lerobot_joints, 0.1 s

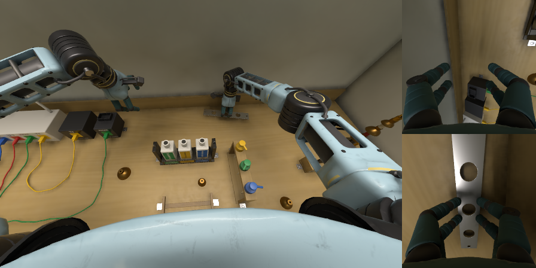R joints 76 16 -94 41 -93 74 -142, 609 -179 26, 0 0 -100, 98 -19 0, 25, tips 19 -21 130, 19 21 130, -19 20 130, -19 -21 130. L joints 94 61 -85 118 -106 82 -124, 513 222 250, 43 -1 -90, -90 1 -43, 66, tips 19 41 131, 19 -42 131, -19 -42 131, -19 41 131. Torso joints 733. Base. Camera 124 -4 599, 53 -4 -85, -7 -100 0
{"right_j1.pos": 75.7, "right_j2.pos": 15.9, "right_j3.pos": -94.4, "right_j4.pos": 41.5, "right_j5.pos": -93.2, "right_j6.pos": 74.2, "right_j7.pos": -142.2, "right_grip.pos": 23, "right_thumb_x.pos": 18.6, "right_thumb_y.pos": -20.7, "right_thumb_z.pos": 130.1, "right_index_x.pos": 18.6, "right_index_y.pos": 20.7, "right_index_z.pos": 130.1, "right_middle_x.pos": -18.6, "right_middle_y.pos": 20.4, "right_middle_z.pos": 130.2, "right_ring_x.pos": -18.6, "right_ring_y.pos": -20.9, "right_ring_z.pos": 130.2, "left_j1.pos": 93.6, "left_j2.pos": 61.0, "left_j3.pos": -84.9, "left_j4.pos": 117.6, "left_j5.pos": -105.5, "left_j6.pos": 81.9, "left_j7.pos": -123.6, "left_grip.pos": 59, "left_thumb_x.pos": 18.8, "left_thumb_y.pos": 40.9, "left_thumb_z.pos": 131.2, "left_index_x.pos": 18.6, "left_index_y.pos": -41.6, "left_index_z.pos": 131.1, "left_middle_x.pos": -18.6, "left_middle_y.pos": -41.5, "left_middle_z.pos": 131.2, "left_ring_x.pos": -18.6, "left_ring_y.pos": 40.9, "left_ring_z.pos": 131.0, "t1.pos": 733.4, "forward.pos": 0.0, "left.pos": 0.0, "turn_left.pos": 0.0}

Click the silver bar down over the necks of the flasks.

{"right_j1.pos": 76.7, "right_j2.pos": 16.8, "right_j3.pos": -94.3, "right_j4.pos": 43.4, "right_j5.pos": -93.2, "right_j6.pos": 75.1, "right_j7.pos": -141.3, "right_grip.pos": 10, "right_thumb_x.pos": 18.6, "right_thumb_y.pos": -7.2, "right_thumb_z.pos": 125.1, "right_index_x.pos": 18.6, "right_index_y.pos": -0.3, "right_index_z.pos": 121.6, "right_middle_x.pos": -18.6, "right_middle_y.pos": -0.6, "right_middle_z.pos": 121.7, "right_ring_x.pos": -18.6, "right_ring_y.pos": 0.0, "right_ring_z.pos": 121.7, "left_j1.pos": 93.6, "left_j2.pos": 61.0, "left_j3.pos": -85.0, "left_j4.pos": 117.7, "left_j5.pos": -105.5, "left_j6.pos": 81.9, "left_j7.pos": -123.5, "left_grip.pos": 59, "left_thumb_x.pos": 18.8, "left_thumb_y.pos": 41.7, "left_thumb_z.pos": 131.5, "left_index_x.pos": 18.6, "left_index_y.pos": -41.6, "left_index_z.pos": 131.1, "left_middle_x.pos": -18.6, "left_middle_y.pos": -41.1, "left_middle_z.pos": 131.2, "left_ring_x.pos": -18.6, "left_ring_y.pos": 41.0, "left_ring_z.pos": 131.1, "t1.pos": 733.5, "forward.pos": -0.2, "left.pos": -0.2, "turn_left.pos": 0.0}
